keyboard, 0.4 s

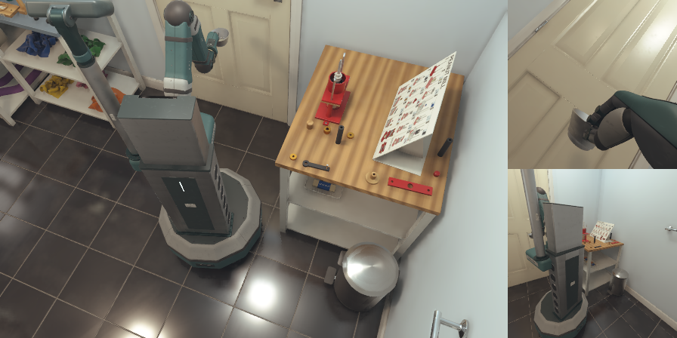R -258 1282 1468, 7 74 67, 23 -67 71, 0, tips 15 41 123, 22 53 126, 6 52 125. Base. Camera 2125, -5 86 51, 100 6 0

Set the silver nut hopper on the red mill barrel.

> a1 r34 thumb 0 -1 0 index 1 3 2 middle 0 1 1
